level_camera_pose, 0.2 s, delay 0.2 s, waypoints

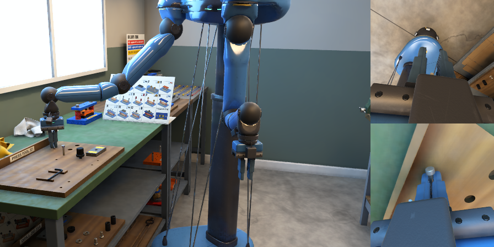R -581 496 1527, 0 100 0, 91 0 42, 7. L 220 477 1164, 0 100 -1, -98 0 -18, 21. Base. Camera 1376, 0 24 97, 100 -2 0
R355624632500600500591500542007 L555619541500600499402500482021 B500500500

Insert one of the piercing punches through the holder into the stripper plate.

R355621632500600500590500543000 L552618542500600499402500482021
